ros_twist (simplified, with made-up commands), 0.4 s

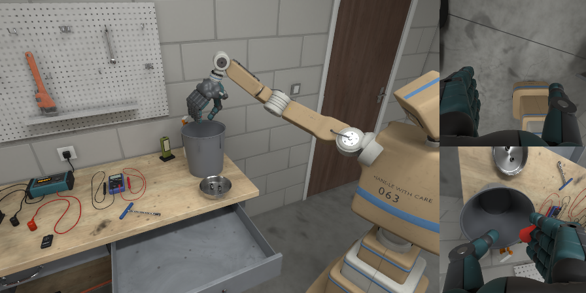R 382 -811 467, 25 -25 -94, 96 -6 27, 64, tips 0 -45 180, 43 45 184, 14 45 184, -14 45 184, -43 45 184. L 649 242 59, -5 0 -100, 0 -100 0, 156, tips 0 97 180, 43 -93 183, 14 -93 183, -14 -93 183, -43 -93 183. Camera 1025 101 871, -56 -69 -46, -77 64 -3

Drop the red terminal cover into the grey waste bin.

right_twist: {linear: {x: -0.057, y: -0.055, z: 0.012}, angular: {x: 0.28, y: -0.24, z: -0.30}}
right_gripper: {position: 0.101}
right_thumb: {thumb_x: 0.000, thumb_y: -0.019, thumb_z: 0.000}
right_index: {index_x: 0.000, index_y: 0.020, index_z: 0.000}
right_middle: {middle_x: 0.000, middle_y: 0.041, middle_z: -0.003}
right_ring: {ring_x: 0.000, ring_y: 0.041, ring_z: -0.003}
right_little: {little_x: 0.000, little_y: 0.020, little_z: 0.000}
left_twist: {linear: {x: 0.000, y: 0.000, z: 0.000}, angular: {x: 0.00, y: 0.00, z: 0.00}}
left_gripper: {position: 0.156}
left_thumb: {thumb_x: 0.000, thumb_y: 0.000, thumb_z: 0.000}
left_index: {index_x: 0.000, index_y: 0.000, index_z: 0.000}
left_middle: {middle_x: 0.000, middle_y: 0.000, middle_z: 0.000}
left_ring: {ring_x: 0.000, ring_y: 0.000, ring_z: 0.000}
left_little: {little_x: 0.000, little_y: 0.000, little_z: 0.000}
